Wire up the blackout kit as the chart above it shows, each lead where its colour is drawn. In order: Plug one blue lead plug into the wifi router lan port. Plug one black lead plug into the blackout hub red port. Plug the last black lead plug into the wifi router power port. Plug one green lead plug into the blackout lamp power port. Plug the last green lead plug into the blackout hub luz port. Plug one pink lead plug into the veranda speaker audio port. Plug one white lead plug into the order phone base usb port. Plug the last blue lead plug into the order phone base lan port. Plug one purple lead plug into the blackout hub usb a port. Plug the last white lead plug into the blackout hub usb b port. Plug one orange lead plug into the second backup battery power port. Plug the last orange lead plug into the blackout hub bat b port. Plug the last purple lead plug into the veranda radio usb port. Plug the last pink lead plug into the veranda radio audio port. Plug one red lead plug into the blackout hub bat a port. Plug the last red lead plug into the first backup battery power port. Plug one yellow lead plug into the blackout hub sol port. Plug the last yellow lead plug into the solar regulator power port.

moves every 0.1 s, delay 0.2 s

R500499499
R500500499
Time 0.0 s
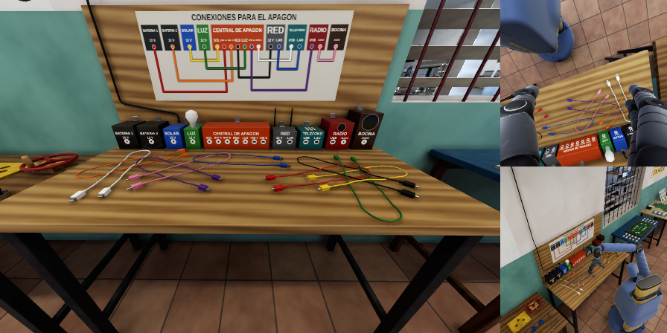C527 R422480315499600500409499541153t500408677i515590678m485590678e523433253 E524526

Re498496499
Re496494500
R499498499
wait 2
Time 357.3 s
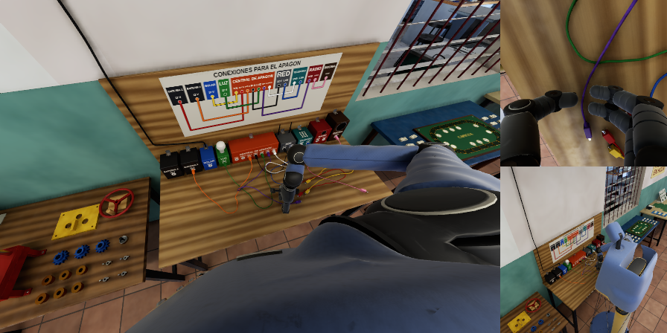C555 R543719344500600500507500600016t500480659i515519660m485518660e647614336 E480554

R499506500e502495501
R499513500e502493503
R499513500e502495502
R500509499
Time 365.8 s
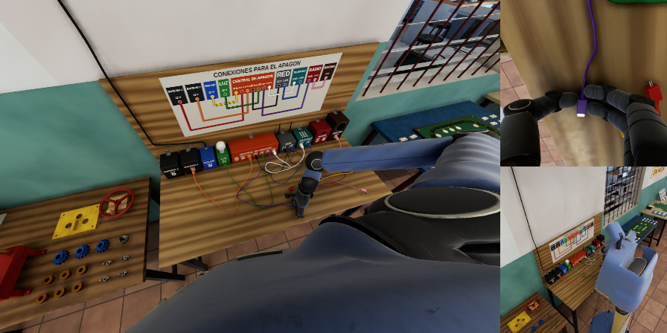C555 R561724340502600500502500600011t500480658i515509660m485516660e659597331 E480554

Rt500511495i500492496m500491496
hold
hold
R500491498
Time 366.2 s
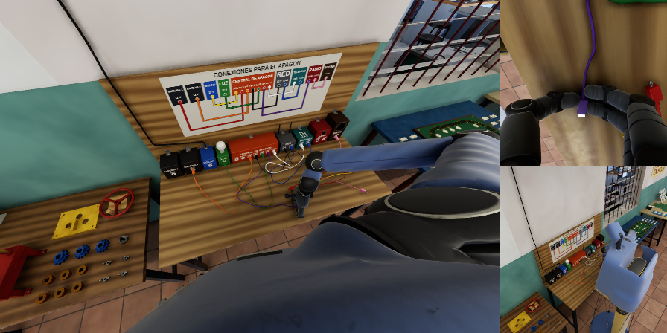C555 R561724340502600500502500600007t500483657i515510659m485515659e659597331 E480554

R501479499500499500500
R506466509500494500500t500508496i500492497
R512458520500488500500t500507497i500493497m500493497
R519455528501484500500t500508496i500492496m500492496
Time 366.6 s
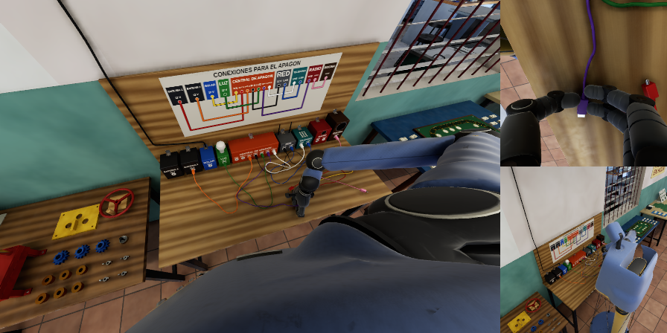C555 R562716341502600501499500600007t500483658i515510660m485515660e661592331 E480554

R522456534501481500500t500510495i500491495m500491496
R525463539500478500500m500490496
R528470544500475501500
R530481547501474501500
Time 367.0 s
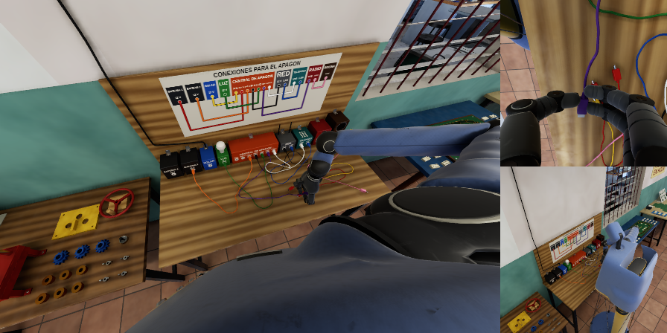C555 R570700353501600502475498597007t500483658i515510660m485515660e668578326 E480554

R532489549501473501500
R532495551501472501500
R532498551501472502500
R533499550501472502500
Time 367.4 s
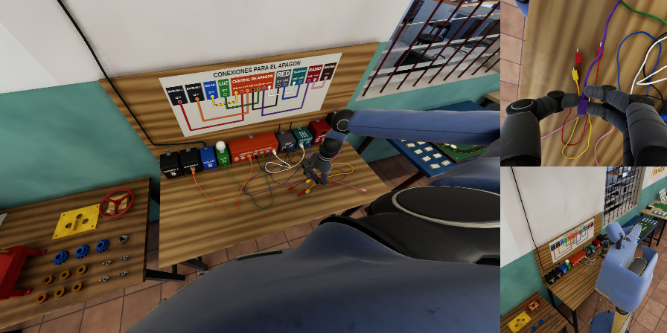C555 R583693374499600502440498580007t500483658i515510660m485515660e671570322 E480554

R533499550502472501500
R532501550502472501500e495500509
R531505550501472501500e492506513
R531510551501472501500
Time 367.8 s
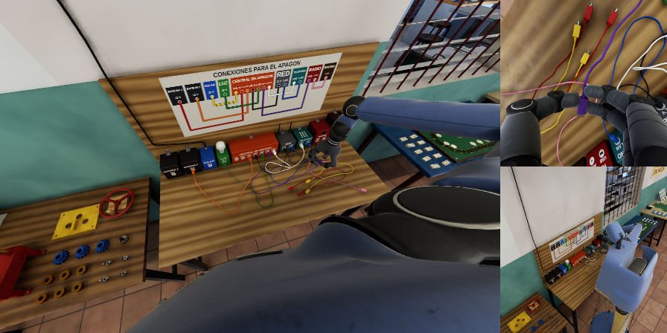C555 R599694399495600501410495544007t500483658i515510660m485515660e670569323 E480554

R531517549501473501500
R529522547501474500500
R527525546501475500500
R520527545500475501500
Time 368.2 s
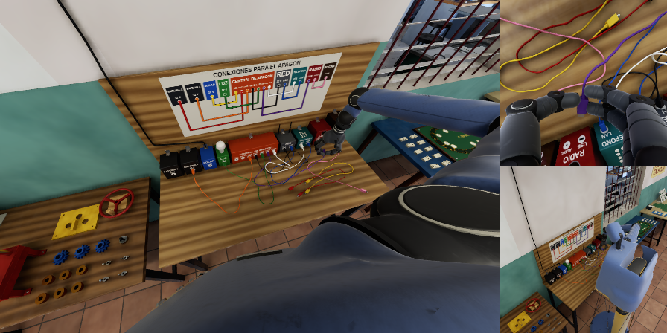C555 R611700418492600498401493510007t500483658i515510660m485515660e664576332 E480554

R512527543500477501500
R502523535500482500500
R496516524501488500500
R495508511501494499500
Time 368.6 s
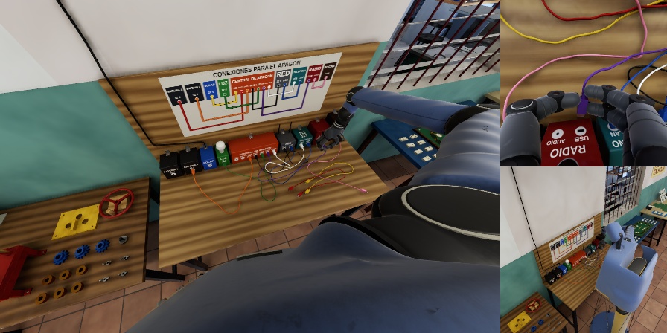C555 R619712437490599494404489476007t500483658i515510660m485515660e650586346 E480554

R498501501501498499500
R499498498t500509496i500492496m500491496
Rt500507497i500493497m500493497
hold
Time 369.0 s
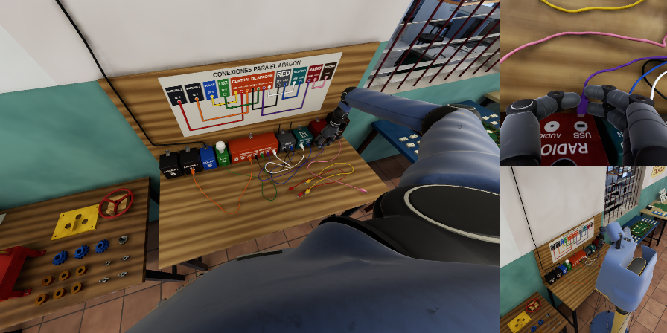C555 R618715441491599493406489468007t500483658i515510660m485515660e648588348 E480554

hold
R498498500t500508496
R498498500
hold
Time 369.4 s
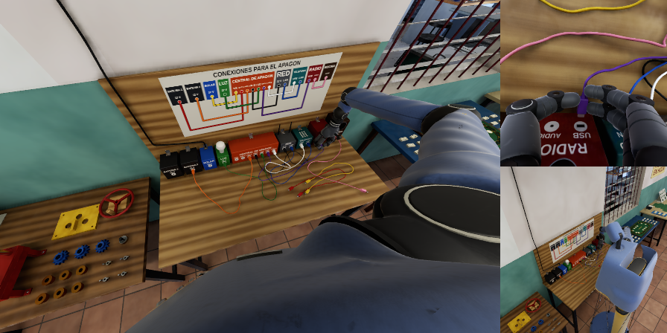C555 R618715442491599493406489468007t500483658i515510661m485515661e647588349 E480554

hold
R499498501499499502500
R498497504498498504500
R497496506
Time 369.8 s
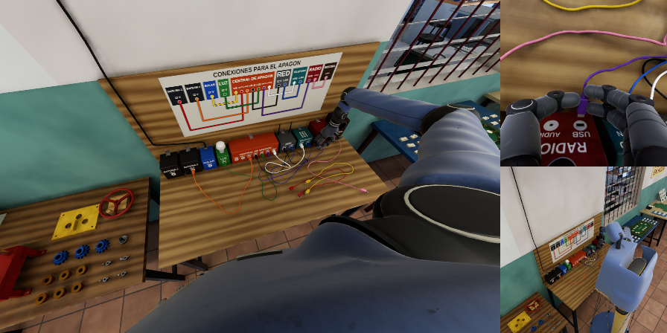C555 R618715442491599493406489468007t500483658i515510660m485515661e646589349 E480554

R497497505
R497497504
R498497504
R498497504
